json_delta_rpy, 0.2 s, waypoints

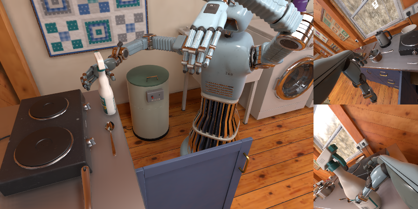R 523 -462 1003, 59 77 -26, 80 -61 0, 100, tips 16 30 128, 25 147 127, 6 147 127, -11 147 122, -28 147 107. L 599 5 1236, 0 0 -100, -100 0 0, 108, tips 16 -23 126, 25 -155 127, 6 -155 127, -11 -156 122, -28 -156 103. Camera 1170 177 1512, -70 -38 -60, -46 89 -3

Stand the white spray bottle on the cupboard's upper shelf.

{"right": {"position": {"x": 30.4, "y": 41.4, "z": -13.7}, "rotation": {"roll": -0.4, "pitch": 0.3, "yaw": -1.5}, "grip": 0.81, "thumb": {"thumb_x": 0.0, "thumb_y": 6.0, "thumb_z": -1.0}, "index": {"index_x": 0.0, "index_y": -7.9, "index_z": 0.0}, "middle": {"middle_x": 0.0, "middle_y": -7.8, "middle_z": 0.0}, "ring": {"ring_x": 0.0, "ring_y": -7.9, "ring_z": 0.0}, "little": {"little_x": -0.2, "little_y": -5.6, "little_z": -0.6}}, "left": {"position": {"x": -0.1, "y": 0.1, "z": 0.0}}}
